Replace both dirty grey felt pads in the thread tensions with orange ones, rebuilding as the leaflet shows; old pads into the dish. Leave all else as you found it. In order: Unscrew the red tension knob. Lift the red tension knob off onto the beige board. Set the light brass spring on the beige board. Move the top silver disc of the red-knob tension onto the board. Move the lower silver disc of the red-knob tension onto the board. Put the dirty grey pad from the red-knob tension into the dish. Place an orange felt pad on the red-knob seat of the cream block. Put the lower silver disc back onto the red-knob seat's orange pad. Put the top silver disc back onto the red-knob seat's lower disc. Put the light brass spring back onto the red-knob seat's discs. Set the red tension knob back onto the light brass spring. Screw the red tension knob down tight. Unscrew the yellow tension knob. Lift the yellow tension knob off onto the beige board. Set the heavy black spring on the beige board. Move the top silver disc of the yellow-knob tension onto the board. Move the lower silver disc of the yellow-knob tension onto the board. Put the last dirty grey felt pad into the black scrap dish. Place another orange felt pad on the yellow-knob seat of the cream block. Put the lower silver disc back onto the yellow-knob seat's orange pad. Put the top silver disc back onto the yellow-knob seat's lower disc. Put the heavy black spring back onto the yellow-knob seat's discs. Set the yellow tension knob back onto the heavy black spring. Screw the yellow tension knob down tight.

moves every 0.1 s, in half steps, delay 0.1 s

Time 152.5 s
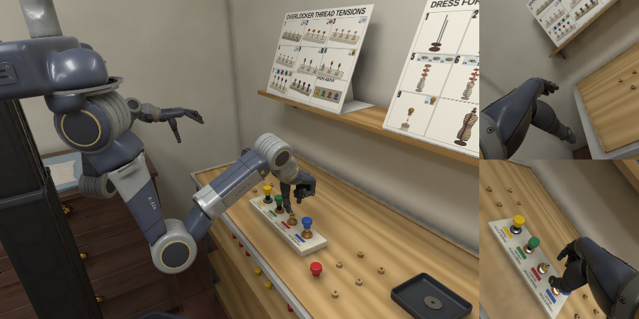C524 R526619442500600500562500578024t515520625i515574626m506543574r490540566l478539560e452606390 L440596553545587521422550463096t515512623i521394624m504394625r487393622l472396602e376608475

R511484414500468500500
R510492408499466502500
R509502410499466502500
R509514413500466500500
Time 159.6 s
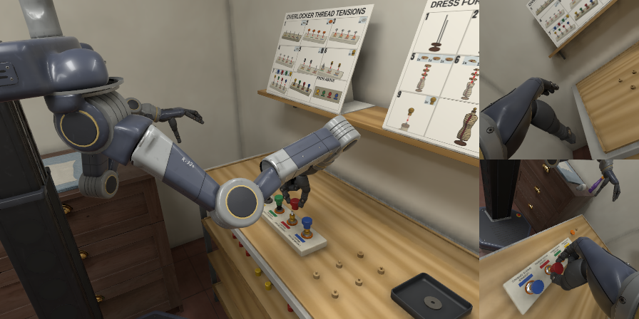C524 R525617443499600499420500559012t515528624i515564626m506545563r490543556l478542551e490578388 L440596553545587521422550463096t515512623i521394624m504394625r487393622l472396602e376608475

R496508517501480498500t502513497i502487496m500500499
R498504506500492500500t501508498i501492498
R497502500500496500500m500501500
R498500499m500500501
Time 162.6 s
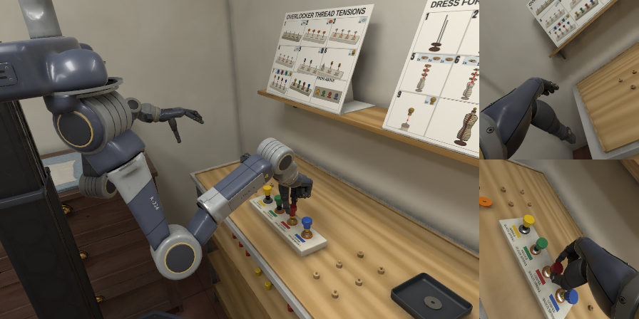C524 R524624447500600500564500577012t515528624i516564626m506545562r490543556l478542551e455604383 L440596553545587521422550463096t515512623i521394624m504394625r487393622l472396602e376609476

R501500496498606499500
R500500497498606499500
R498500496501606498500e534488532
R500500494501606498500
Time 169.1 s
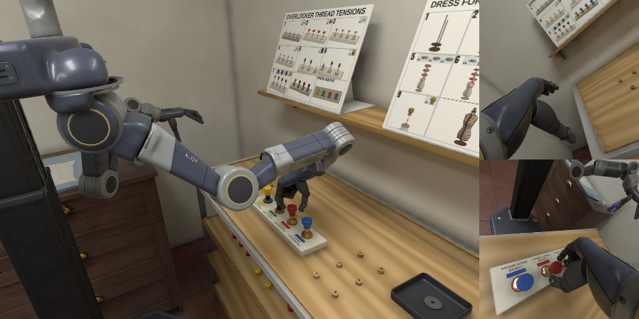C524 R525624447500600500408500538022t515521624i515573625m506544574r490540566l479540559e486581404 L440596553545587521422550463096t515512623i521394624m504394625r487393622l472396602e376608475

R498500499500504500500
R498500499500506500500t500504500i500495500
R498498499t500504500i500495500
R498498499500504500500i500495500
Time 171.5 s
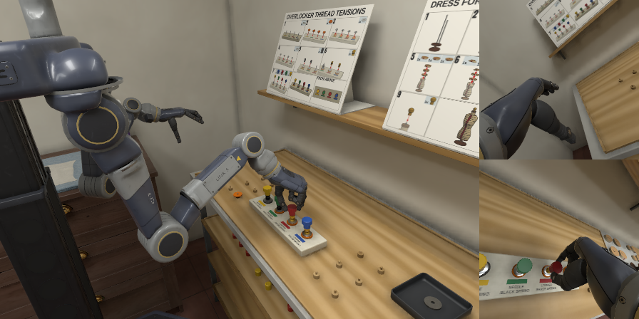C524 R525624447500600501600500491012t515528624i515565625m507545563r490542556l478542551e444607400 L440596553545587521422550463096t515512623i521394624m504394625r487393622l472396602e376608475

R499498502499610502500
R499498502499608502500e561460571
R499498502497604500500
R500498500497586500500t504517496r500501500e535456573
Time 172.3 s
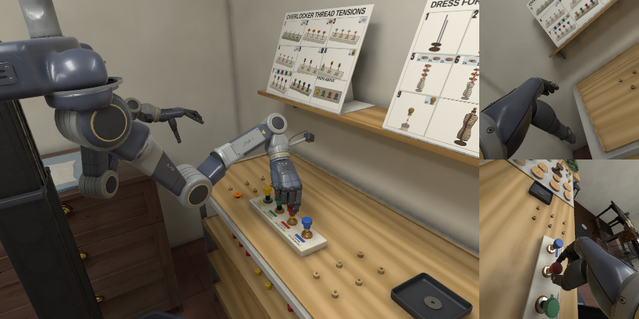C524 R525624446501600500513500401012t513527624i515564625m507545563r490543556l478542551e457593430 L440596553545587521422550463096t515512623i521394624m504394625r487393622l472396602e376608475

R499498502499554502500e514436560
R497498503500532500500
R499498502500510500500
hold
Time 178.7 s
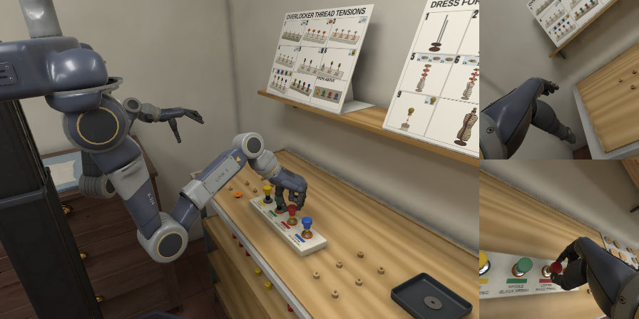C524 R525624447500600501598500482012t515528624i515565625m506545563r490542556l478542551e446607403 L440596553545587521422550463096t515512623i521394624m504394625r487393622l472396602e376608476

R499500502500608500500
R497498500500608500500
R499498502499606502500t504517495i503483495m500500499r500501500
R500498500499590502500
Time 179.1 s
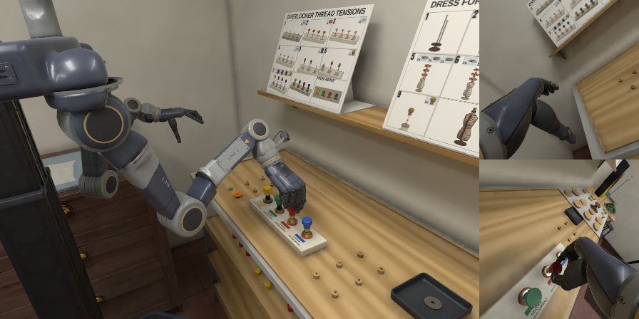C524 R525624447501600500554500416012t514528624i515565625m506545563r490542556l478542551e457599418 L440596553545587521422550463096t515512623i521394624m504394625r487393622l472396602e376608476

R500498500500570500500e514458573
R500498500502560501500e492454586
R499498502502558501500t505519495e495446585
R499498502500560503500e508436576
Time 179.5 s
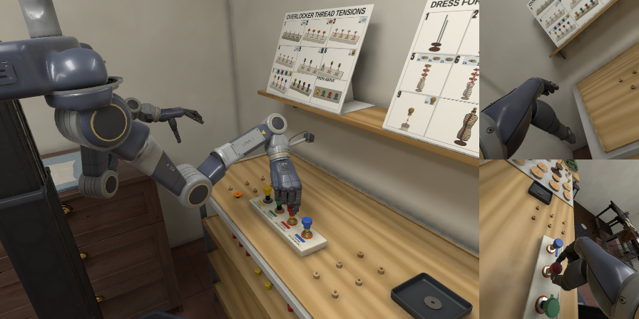C524 R525624446501600500512500401012t514527624i516564625m506545562r490543556l478542551e457593430 L440596553545587521422550463096t515512623i521394624m504394625r487393622l472396602e376608475

R499498502500554503500e516438558
R499498502500530500500
hold
hold
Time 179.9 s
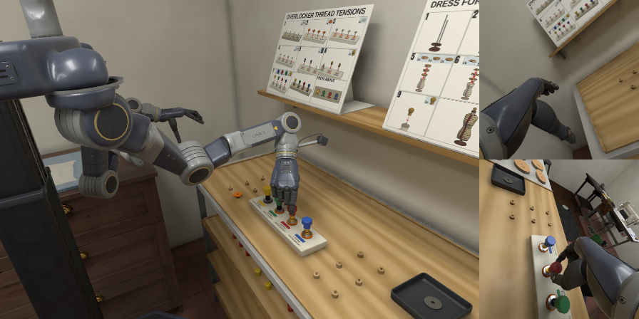C524 R525624447501600499481499402012t514528624i516565626m506545562r490543556l478542551e459582442 L440596553545587521422550463096t515512623i521394624m504394625r487393622l472396602e376608475

hold
R500500500502498501500t503512497i501489497e499494507
R500500500502496501500t500503499i500497499e495494509
R500500500500494500500t500499500i500501500e495496506
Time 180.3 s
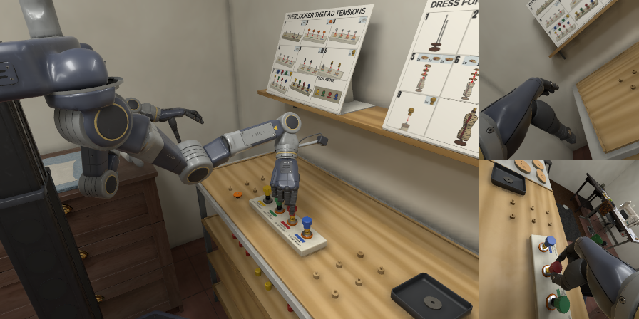C524 R525624447500600500483500401013t515528624i515566626m506545562r490543556l478542551e458581443 L440596553545587521422550463096t515512623i521394624m504394625r487393622l472396602e376608476

R500500500500488500500t500497500i501502500e489502504
R498500499500456500500t500496500i501502500
R498500499500420500500t500494500i500505500m500500501r500500501l500500501
R497498497500402500500i499505499m500499506r500500503l500499504
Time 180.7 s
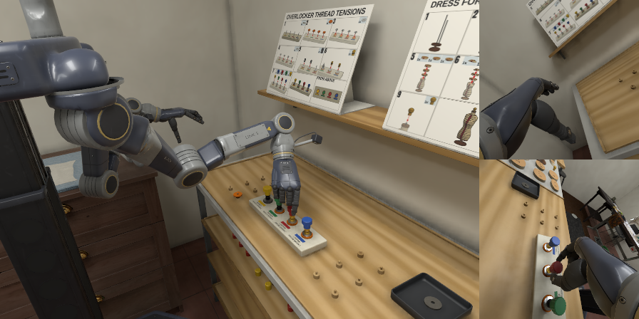C524 R525625447500600500517500401019t514524624i516569626m506545563r490543556l478542551e451588440 L440596553545587521422550463096t515512623i521394624m504394625r487393622l472396602e376608476

R497498497500400500500m500500507r500499503l500499503
R498500499500400500500t501499500i500501500m500500506r500498507l501498505
R498500499500400500500m500500506l500500503
R500500497500400500500m500499505r500500504l500500503
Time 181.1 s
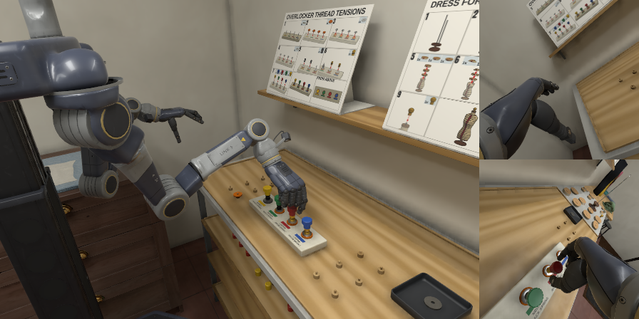C524 R525624447500600500575500434023t515521624i515573625m506544570r490541562l478540556e442599429 L440596553545587521422550463096t515512623i521394624m504394625r487393622l472396602e376608476

R498500499500400500500r500500502l500500502
R497500497500400500500r500500502
R498500496502400501500
R500500497502400501500l501500501
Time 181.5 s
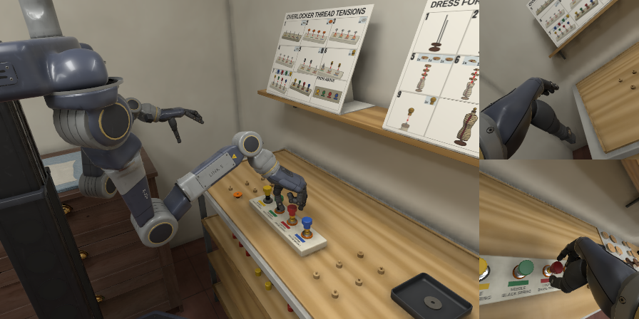C524 R524624447500600499600500505022t515521624i515573626m507543574r490541565l478540558e436606413 L440596553545587521422550463096t515512623i521394624m504394625r487393622l472396602e376608476

R500500497502402501500
R500500497502402501500
R501500498502400501500l500499501
R501498498503398500500
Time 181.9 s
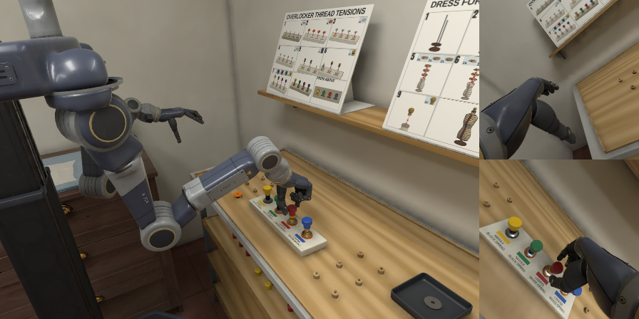C524 R525624447500600499569501573022t515521624i515573626m507543574r490541566l479540559e440607410 L440596553545587521422550463096t515512623i521394624m504394625r487393622l472396602e376608476

R500498497503400500500
R500500497500400500500
R500498497500400500500
R500498497500400500500e583452511
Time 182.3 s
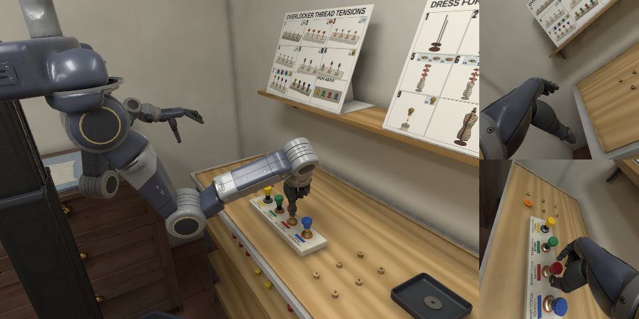C524 R525625447501600500489500599022t515521624i515573626m507543574r490541566l478539560e461599413 L440596553545587521422550463096t515512623i521394624m504394625r487393622l472396602e376608476

R498498499500402500500
R498498499500420500500
R498496499500440500500e550468482
R497496500500446500500e551472459
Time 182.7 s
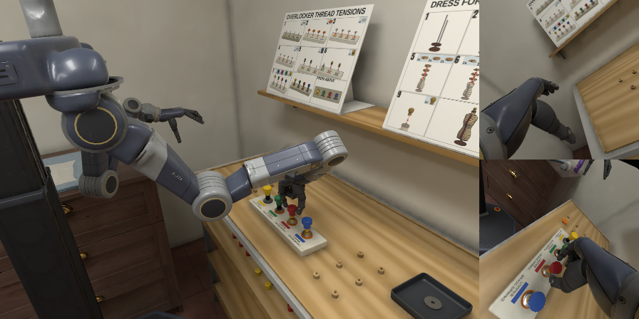C524 R525624447500600500437500577022t515521624i515573626m507543574r490541566l478539560e472591414 L440596553545587521422550463096t515512623i521394624m504394625r487393622l472396602e376608475

R498500499500446500500e555468452
R500502497500446500500e552460461
R500500497500452500500e545458475
R497498497500474500500
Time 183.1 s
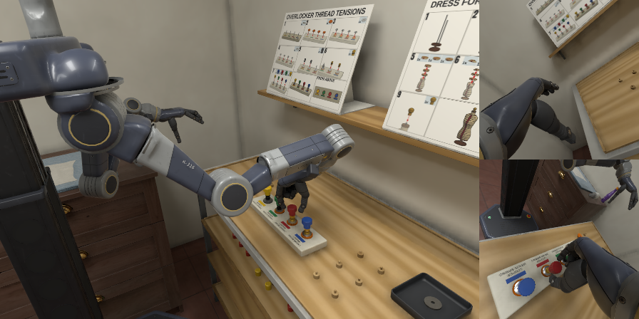C524 R525624447500600500409500541022t515521624i515573626m507543574r490541566l478539560e485582404 L440596553545587521422550463096t515512623i521394624m504394625r487393622l472396602e376608475

hold
hold
R498500499500500500500
R500500500
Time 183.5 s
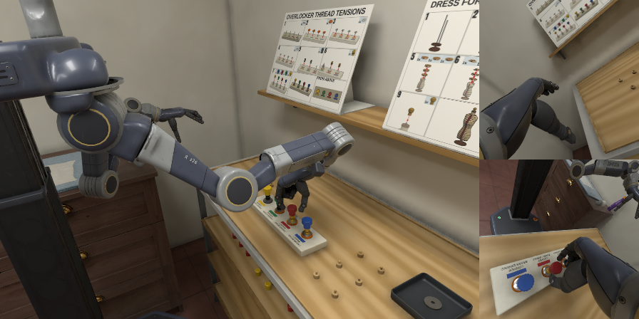C524 R525624447500600500408500539022t515521624i515573626m507543574r490541566l478539560e486582404 L440596553545587521422550463096t515512623i521394624m504394625r487393622l472396602e376608475

hold
hold
R498498499500502500500t500505500i500494499
R498498499500504500500
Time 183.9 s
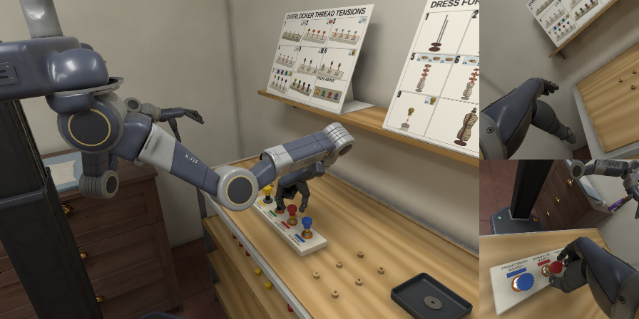C524 R525624447500600500408500539022t515521624i515573626m507543574r490541566l478539560e486581404 L440596553545587521422550463096t515512623i521394624m504394625r487393622l472396602e376608475

R498500499500504500500i500494500
R497500497500504500500t500504500
R497498497500506500500i500499500
Rt500504500i500501500
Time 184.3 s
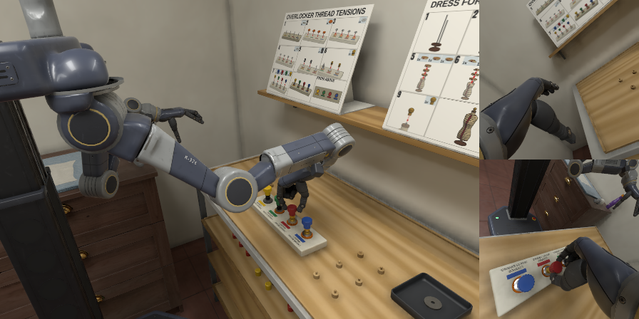C524 R525624447500600500409500542014t515526624i515567626m507543574r490541566l478539560e485582404 L440596553545587521422550463096t515512623i521394624m504394625r487393622l472396602e376608475

R497500500500504500500t500503499i500495499
R497500500500506500500t501509498i501488497m500500498r500500498l501501498
R498498499500516500500t501515496i502482495m500500497r500500497
R498498499500530500500t501516495m500500497l501500497
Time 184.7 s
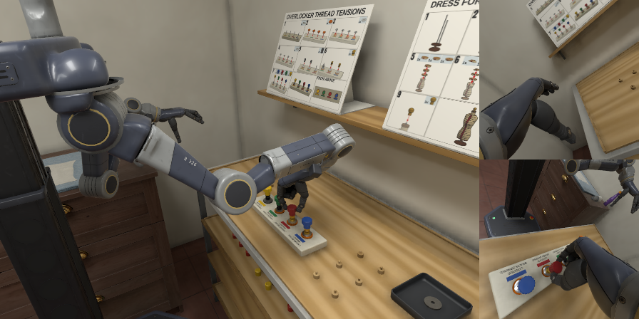C524 R525625447500600500413500549012t515528624i515565625m507543572r490541564l479540558e484583403 L440596553545587521422550463096t515512623i521394624m504394625r487393622l472396602e376608475

R498498499501554498500t502517495i503483495m500500497r500500497l501500498
R498498499501578498500m500500497r500500497l500500498
R498498499500594500500m500500497l500500498
R497498500500602500500m500500497r500500497l500500498
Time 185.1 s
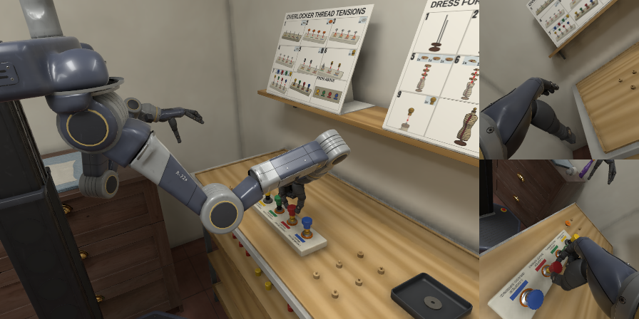C524 R525625447500600500451500587011t514528624i516565625m507543569r490540561l479540555e474594399 L440596553545587521422550463096t515512623i521394624m504394625r487393622l472396602e376608475

R497498500500606500500
R497500500500608500500t503517495m500500497r500501497l500501498
R497500500500608500500
R497498500500608500500
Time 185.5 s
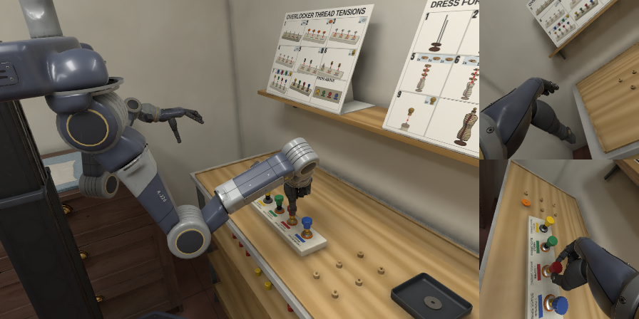C524 R525625447500600500521500598011t514528624i516565625m507544566r490541558l479540553e459603397 L440596553545587521422550463096t515512623i521394624m504394625r487393622l472396602e376608476

R497500500500608500500t504517495m500501498r500501498l500501498
R497500500498606499500
R497500500498604499500
R496500502498604499500m500501499r499501499
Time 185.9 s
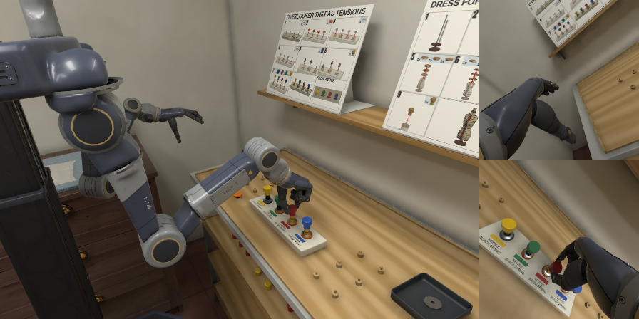C524 R525624447500600500591500542012t515528624i516565625m507544563r490542556l478541551e443608398 L440596553545587521422550463096t515512623i521394624m504394625r487393622l472396602e376608476

R497500503499604502500
R497500503499606502500
R497498503497608500500
R499500502497608500500
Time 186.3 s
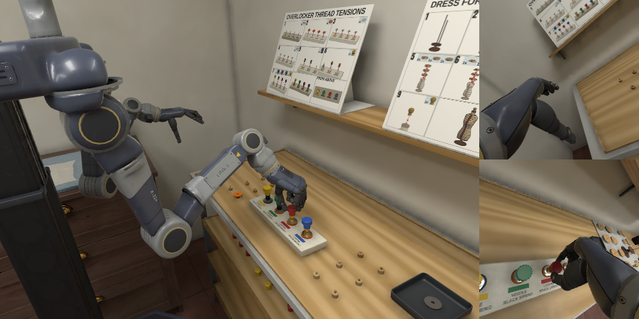C524 R525625446500600501596500473012t515528624i516565625m507545563r490542556l478541551e446607403 L440596553545587521422550463096t515512623i521394624m504394625r487393622l472396602e376608476

R499500502497608500500
R499498502499606502500t504516496i501484495r500501500
R500498500499590502500
R502496501499570502500e517456572
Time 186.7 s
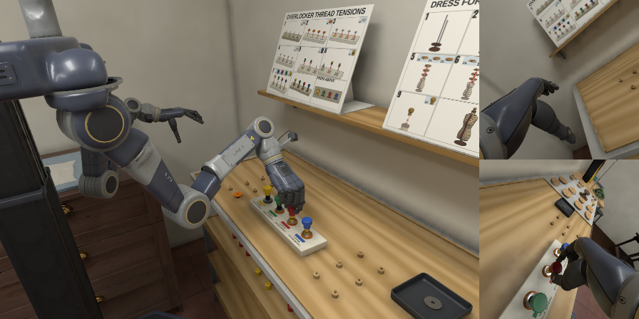C524 R525625447501600501547500412013t514528624i515565625m507545563r490543556l478541551e456599418 L440596553545587521422550463096t515512623i521394624m504394625r487393622l472396602e376608476

R500498500499562502500t505518495e495454585
R499498502499560502500e495446585
R499498502499560502500e506436576
R499498502499552502500e513438559
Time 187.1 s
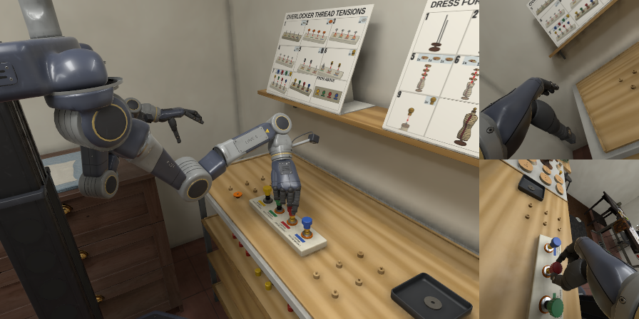C524 R525625446501600500494500400013t514527624i515564625m507545563r490543556l478541551e458586438 L440596553545587521422550463096t515512623i521394624m504394625r487393622l472396602e376608476

R497498503500528500500
R499498502500508500500
hold
hold
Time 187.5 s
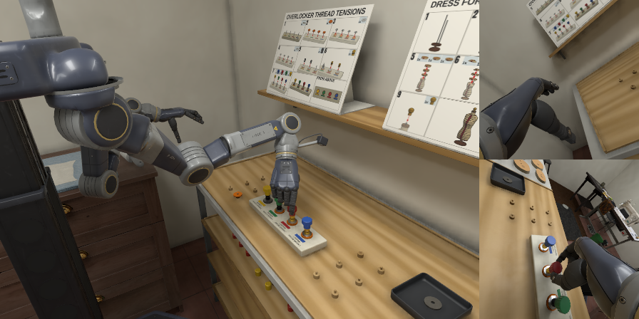C524 R525625447501600500481500402013t515527624i515564625m507545563r490543556l478541551e459582442 L440596553545587521422550463096t515512623i521394624m504394625r487393622l472396602e376608475

R499498502500496503500t503512497i502490497
R499498502500494503500t500503499i500498499
R499498502500494500500t500499500i500501500
R499500502500488500500t500497500i500502500e488500508
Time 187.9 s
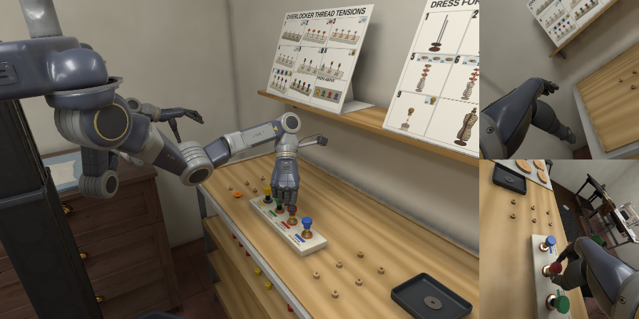C524 R525625447500600500483500401014t515527624i515566625m507545563r490543556l478541551e459582441 L440596553545587521422550463096t515512623i521394624m504394625r487393622l472396602e376608475

R499500502500454500500t500496500i500503500
R498498499500418500500t500495500i500505500m500500501r500499501l500500501e439552476
R497498497500402500500i500505500m500499505r500498503
R498498499500400500500i500503500m500498507r500497505l501498505
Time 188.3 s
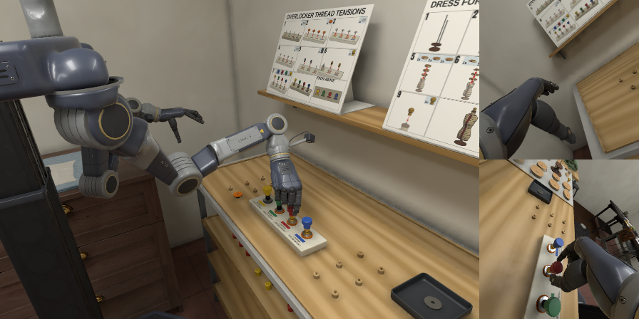C524 R525625447500600500526500404020t515523624i515570625m507545563r490543557l478541552e451588439 L440596553545587521422550463096t515512623i521394624m504394625r487393622l472396602e376608475

R498500499500400500500m500498508r500498506l501499503
R498500499500400500500m499500506r500500504l501497504
R498500499500400500500m499500504r500500502l501498503
R498500499500400500500r500500502
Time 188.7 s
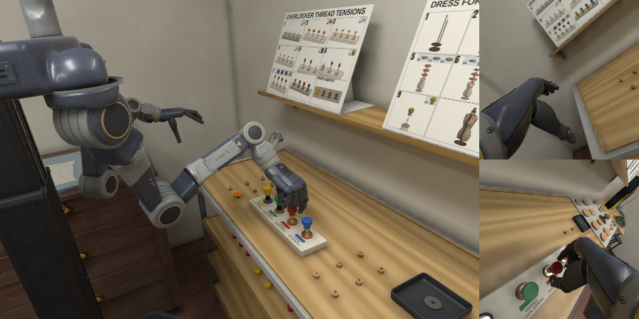C524 R525625447500600500591500458022t515521624i515573625m506543572r490540563l479538557e438603420 L440596553545587521422550463096t515512623i521394624m504394625r487393622l472396602e376608475

R498498499500400500500m500500502r500500502
R500500497500400500500r500500502l500501501
R500500497500400500500r500500502
R498500496502402501500l500501501
